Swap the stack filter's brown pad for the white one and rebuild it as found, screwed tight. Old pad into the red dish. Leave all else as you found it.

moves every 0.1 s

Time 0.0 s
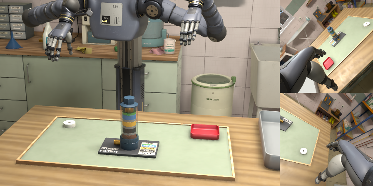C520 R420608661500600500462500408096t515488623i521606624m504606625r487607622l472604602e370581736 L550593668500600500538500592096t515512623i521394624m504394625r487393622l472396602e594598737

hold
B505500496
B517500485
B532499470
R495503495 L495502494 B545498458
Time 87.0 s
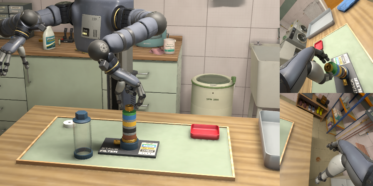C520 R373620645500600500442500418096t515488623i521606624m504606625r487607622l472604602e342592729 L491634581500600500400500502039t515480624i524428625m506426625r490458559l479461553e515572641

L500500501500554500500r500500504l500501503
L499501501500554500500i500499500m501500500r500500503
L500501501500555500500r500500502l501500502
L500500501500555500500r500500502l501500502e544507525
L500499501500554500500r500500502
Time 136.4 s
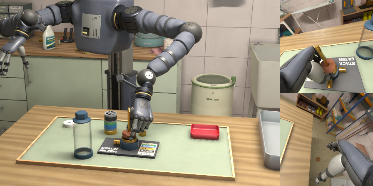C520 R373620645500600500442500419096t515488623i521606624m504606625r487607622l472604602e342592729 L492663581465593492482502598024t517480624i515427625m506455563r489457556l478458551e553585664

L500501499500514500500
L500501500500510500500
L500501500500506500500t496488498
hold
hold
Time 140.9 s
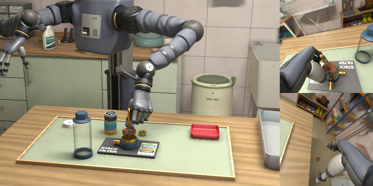C520 R373620645500600500442500419096t515488623i521606624m504606625r487607622l472604602e342592729 L491654581465593491480502598012t517472623i516434624m506455563r489457556l478458551e555584666

L501497502t499495499i501506499m500500501
L500503501i500502500m500500502r500501502l501501502
Lt499500501i500501501m500501503
L500502500t499503502i499495502m500501511r501502510l501502508
Lt499499500i499500500m500501509r500502508
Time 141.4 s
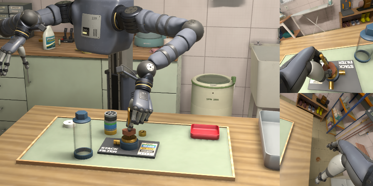C520 R373620645500600500442500419096t515488623i521606624m504606625r487607622l472604602e342592729 L491654581465593491481502598009t515471624i516437625m506457570r490459562l479461556e555584666

Lt500504501i499494501m500500505r500501505l500501504
Lt500511500i499485500m500500502r500500502l500500502
L500500500500499500500t500520501i500473500
Lt500518500
Li500491500
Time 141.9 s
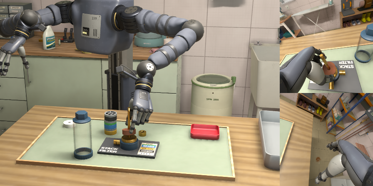C520 R373620645500600500442500419096t515488623i521606624m504606625r487607622l472604602e342592729 L491654581465593491480502598041t515489624i515411625m506457574r490460566l479461560e555584666

Li500501501
hold
Li500502500
hold
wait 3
L500500500500501500500
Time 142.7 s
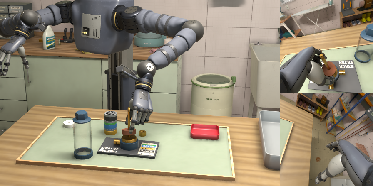C520 R373620645500600500442500419096t515488623i521606624m504606625r487607622l472604602e342592729 L491654581465593491480502598042t515492624i515414625m506457574r490460566l479461560e555584666

L500502500
L500505500
L500508500
L500510501
L500510501
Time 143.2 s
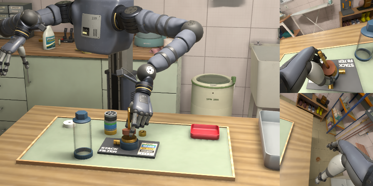C520 R373620645500600500442500419096t515488623i521606624m504606625r487607622l472604602e342592729 L491658581465593491481502598042t515492624i515414625m506457574r490460566l479461560e555584665

L500510500
L500510500
L500508501t500498500i500502500
L500505500t500490500i500510500
L500502500500499500500t500488500i500512500
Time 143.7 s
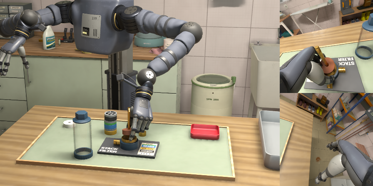C520 R373620645500600500442500419096t515488623i521606624m504606625r487607622l472604602e342592729 L491662581465593491481502598034t515487624i515420625m506457574r490460566l479461560e554585664

Lt500489500i500512500
Lt500491500i500511500
Lt500492500i500505500
Lt500502500i500501500
Lt500501499i500503499m500500499r500500499l500500499
